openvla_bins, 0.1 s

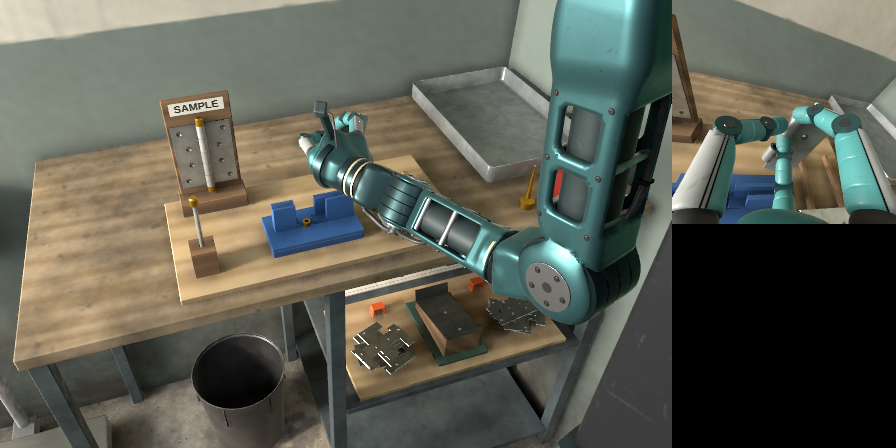R -9 -147 984, -16 -49 86, 97 8 22, 11, tips 0 -4 144, 17 10 151, -16 9 151. Base. Camera 698, -2 -77 -64

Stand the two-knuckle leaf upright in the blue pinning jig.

123 133 121 137 129 119 0 128 128 128 128 128 128 128 128 128 128 128 128
